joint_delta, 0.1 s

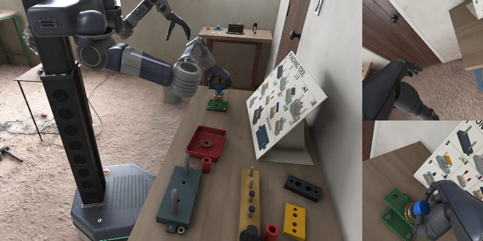R joints 18 77 -87 86 40 -84 79, 565 -39 907, 0 0 -100, 98 -18 0, 16, tips 18 25 107, 20 68 108, 7 44 63, -10 42 56, -22 41 52. L joints 78 72 -54 116 70 -96 24, 425 337 1052, 0 0 -100, -100 0 0, 96, tips 15 12 123, 21 -106 124, 4 -106 125, -13 -107 122, -28 -104 102. Torso joints 550. Base. Camera 227 -1031 1425, 13 82 -55, 99 -15 0

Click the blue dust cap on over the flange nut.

R503498498502498502500485t502523489i502478488m500500500r500500500l501499501 B500500500
